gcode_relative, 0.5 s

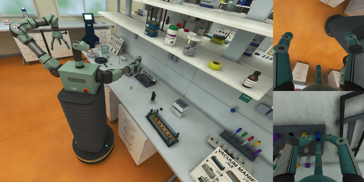R 651 -470 963, 12 -5 -99, 98 17 11, 22, tips 0 -20 146, 16 9 146, -16 9 146. L 319 320 1366, 0 0 -100, 0 -100 0, 142, tips 0 82 147, 71 -41 147, -71 -41 147. Base. Camera -842 -487 1903, 77 0 -64, 9 -99 11

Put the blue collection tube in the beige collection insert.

T1 G91 G1 X-0.6 Y0.0 Z-6.1 A0.0 B0.0 C0.0 S23.5
T1 M100 (thumb) 0.0 0.6 -0.2
T1 M100 (index) -0.4 0.5 0.1
T1 M100 (middle) 0.4 -0.3 0.1
